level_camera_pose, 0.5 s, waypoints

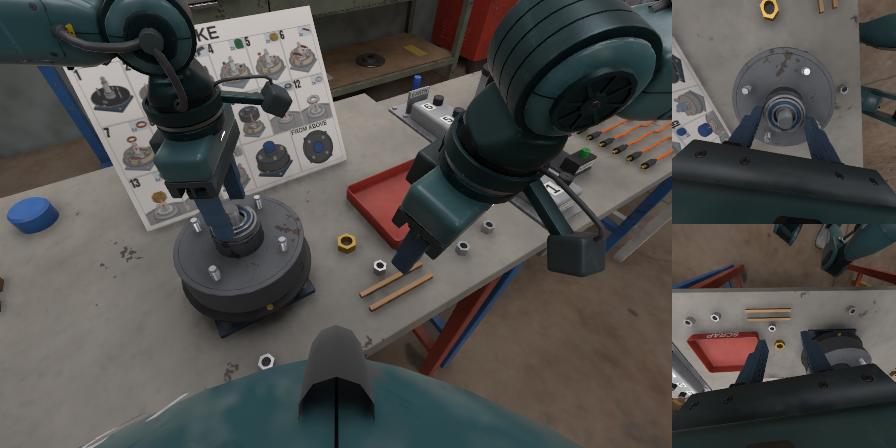R 90 276 213, -15 98 16, -73 0 -68, 46. L -134 296 288, 5 100 0, 0 0 -100, 59. Base. Camera 452, 0 75 66, 100 0 0
R523569303485598516427500432046 L466574322505600500500500400059 B500500500

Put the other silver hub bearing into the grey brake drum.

R523569303485598516427501432046 L467573322500600500500500400059
